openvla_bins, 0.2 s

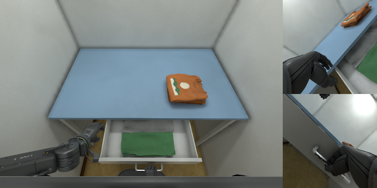R 32 409 679, 0 10 100, -1 -100 10, 0, tips 12 34 104, 18 40 103, 3 38 102, -10 42 101, -23 46 91. L -197 191 598, 3 44 90, -20 88 -42, 31, tips 13 -17 104, 18 -61 105, 3 -61 106, -11 -62 102, -23 -63 92. Base. Head 0 54. Camera 1499, 0 -58 -81

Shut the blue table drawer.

128 120 134 128 128 128 0 128 128 128 128 128 128 128 128 128 128 128 128 128 128 128 128 128 128 128 128 128 99 128 128 128 128 128 128 128 128 128 128 128 128 128 128 128 128 128 128 128 128
